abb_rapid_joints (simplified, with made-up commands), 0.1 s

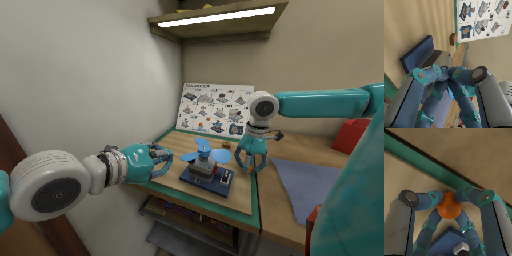R joints -11 66 -11 124 57 -86 -70, 259 -440 933, 0 -2 -100, -20 98 -2, 23, tips 0 -17 123, 19 0 123, 0 20 122, -18 0 123. L joints 56 9 -76 80 57 -14 -136, 395 -214 1018, 15 -92 -37, 74 -14 65, 3, tips 0 8 122, 7 0 122, 0 -8 123, -7 0 122. Torso joints 603. Base. Head -44 24. Camera 142 -64 1232, 66 -63 -41, -69 -72 0
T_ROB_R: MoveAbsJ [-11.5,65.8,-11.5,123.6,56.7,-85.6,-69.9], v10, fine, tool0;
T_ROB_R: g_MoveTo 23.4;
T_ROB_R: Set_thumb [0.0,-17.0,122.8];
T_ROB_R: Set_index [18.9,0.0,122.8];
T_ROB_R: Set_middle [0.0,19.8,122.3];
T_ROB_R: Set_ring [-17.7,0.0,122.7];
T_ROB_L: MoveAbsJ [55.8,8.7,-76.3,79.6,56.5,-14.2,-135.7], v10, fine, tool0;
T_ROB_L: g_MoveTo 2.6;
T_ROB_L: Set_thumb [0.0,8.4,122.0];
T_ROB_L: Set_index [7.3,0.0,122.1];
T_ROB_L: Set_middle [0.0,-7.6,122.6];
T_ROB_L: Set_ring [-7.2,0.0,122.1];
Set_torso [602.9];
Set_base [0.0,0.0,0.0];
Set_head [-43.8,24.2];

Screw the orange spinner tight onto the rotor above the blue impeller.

T_ROB_R: MoveAbsJ [-7.8,69.4,-11.1,127.1,61.3,-88.7,-79.2], v200, fine, tool0;
T_ROB_R: g_MoveTo 8.7;
T_ROB_R: Set_thumb [0.0,-5.3,116.9];
T_ROB_R: Set_index [2.9,0.0,114.8];
T_ROB_R: Set_middle [0.0,4.0,114.4];
T_ROB_R: Set_ring [-1.9,0.0,115.0];
T_ROB_L: MoveAbsJ [55.8,8.7,-76.6,79.3,56.8,-13.9,-135.9], v20, fine, tool0;
T_ROB_L: g_MoveTo 0.0;
T_ROB_L: Set_thumb [0.0,6.4,120.9];
T_ROB_L: Set_index [3.8,0.0,120.2];
T_ROB_L: Set_middle [0.0,-3.3,120.4];
T_ROB_L: Set_ring [-3.8,0.0,120.2];
Set_torso [604.5];
Set_head [-43.7,24.1];
